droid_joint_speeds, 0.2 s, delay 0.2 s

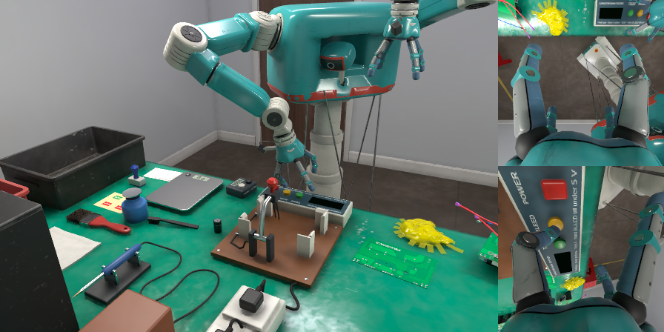R joints 67 73 -101 122 -102 38 152, 327 -254 96, 0 34 -94, 0 94 34, 80, tips 0 -47 123, 95 0 109, 0 47 123, -95 0 109. L joints 106 21 -71 78 -74 95 -10, 417 -36 402, 0 0 -100, 0 -100 0, 126, tips 0 73 123, 73 0 123, 0 -73 123, -73 0 123. Torso joints 509. Camera 1237 -655 592, -88 24 -42, 28 96 -3

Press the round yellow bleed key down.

[-0.06, -0.04, -0.01, -0.05, -0.05, -0.03, 0.01, 0.36, 0.000, 0.000, 0.000, 0.000, 0.000, 0.000, 0.000, 0.000, 0.000, 0.000, 0.000, 0.000, 0.00, 0.00, 0.00, 0.00, 0.00, 0.00, 0.00, 0.00, 0.000, 0.000, 0.000, 0.000, 0.000, 0.000, 0.000, 0.000, 0.000, 0.000, 0.000, 0.000, 0.000]
